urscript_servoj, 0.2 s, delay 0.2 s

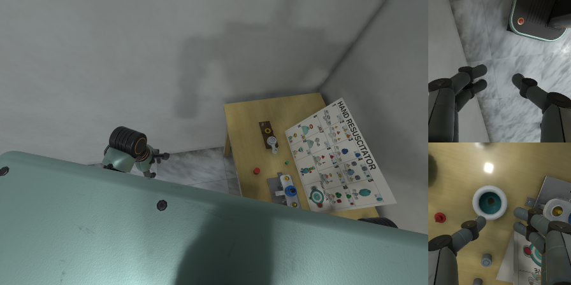R joints -48 47 114 44 -62 -23, 169 -370 839, -6 13 -99, 78 62 3, 38, tips 0 -28 146, 12 27 147, -12 27 147. L joints -27 15 128 13 -100 19, 271 276 918, 0 0 -100, -99 -17 0, 34, tips 0 26 145, 12 -25 147, -12 -25 146. Torso joints 866. Base. Camera 109 11 1605, 41 8 -91, 20 -98 0
servoj([-0.8300, 0.8240, 1.9894, 0.7618, -1.0785, -0.3994]) # right
rq_move(179) # right
set_thumb([0.000, -0.028, 0.146]) # right
set_index([0.012, 0.027, 0.147]) # right
set_middle([-0.012, 0.027, 0.147]) # right
servoj([-0.4669, 0.2593, 2.2341, 0.2324, -1.7447, 0.3334]) # left
rq_move(185) # left
set_thumb([0.000, 0.026, 0.145]) # left
set_index([0.012, -0.025, 0.147]) # left
set_middle([-0.012, -0.025, 0.146]) # left
set_torso([0.866])
set_base([0.000, 0.000, 0.0000])

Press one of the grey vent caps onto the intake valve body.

servoj([-0.8341, 0.9039, 1.8614, 0.8572, -0.9459, -0.7694]) # right
rq_move(178) # right
rq_move(186) # left
set_thumb([0.000, 0.026, 0.146]) # left
set_base([0.000, 0.000, 0.0005])
